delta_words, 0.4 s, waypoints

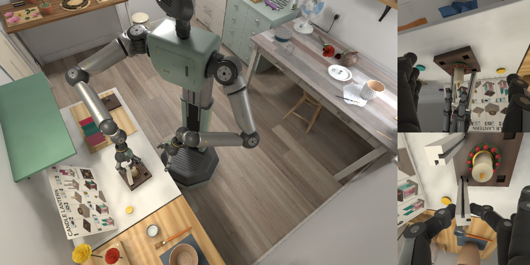R -360 1132 472, 1 95 -31, 76 20 62, 13, tips 0 -17 144, 23 87 141, 0 14 145, -23 81 144. L -163 1136 544, -48 86 -15, 24 -4 -97, 126, tips 0 76 145, 23 -74 147, 0 -74 147, -23 -74 147. Base. Camera 2105, 3 84 53, 100 -3 0

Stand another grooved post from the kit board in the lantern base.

R left 1 down 14 away 2 tipright 1 close 13t500524489i500502499m500465480r500500500 L right 0 tipaway 0i500500500m500500500r500500500 B500500500
